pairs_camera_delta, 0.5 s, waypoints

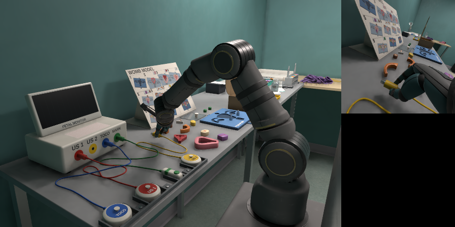R -47 84 1076, -41 74 53, 57 -24 78, 5, tips 13 27 104, 13 50 106, 5 37 54. Base. Camera 431, 0 -96 -29

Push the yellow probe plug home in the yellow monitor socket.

position x=-49 y=-34 z=-80 rotation rx=-0.5 ry=-0.5 rz=-0.1 grip=-5 thumb thumb_x=+1 thumb_y=+13 thumb_z=-4 index index_x=+2 index_y=-12 index_z=-4 middle middle_x=+0 middle_y=+1 middle_z=-2 | base forward=+0 left=+0 turn_left=+0.0
